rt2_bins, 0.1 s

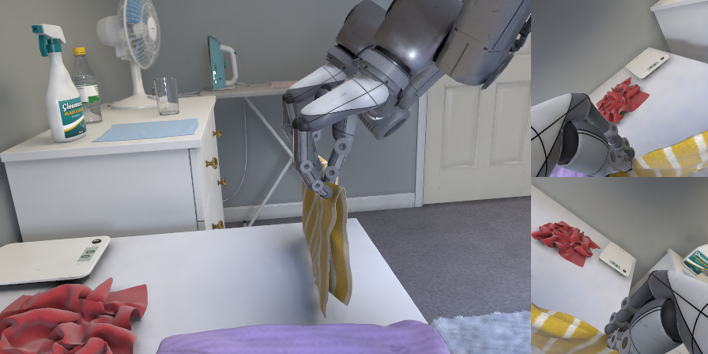R 566 -132 391, 5 1 -100, 100 -5 5, 0, tips 18 45 133, 26 56 136, 9 57 136, -11 52 132. L 577 110 391, 5 0 -100, -100 5 -5, 0, tips 18 -46 135, 26 -55 136, 2 -52 134, -12 -51 131. Base. Camera 677 683 581, -4 -96 -29, -100 6 -6

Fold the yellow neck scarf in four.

0 128 128 128 128 128 128 255 128 128 128 128 128 128 128 128 128 128 128 128 128 128 128 128 128 128 255 128 128 128 128 128 128 128 128 128 128 128 128 128 128 128
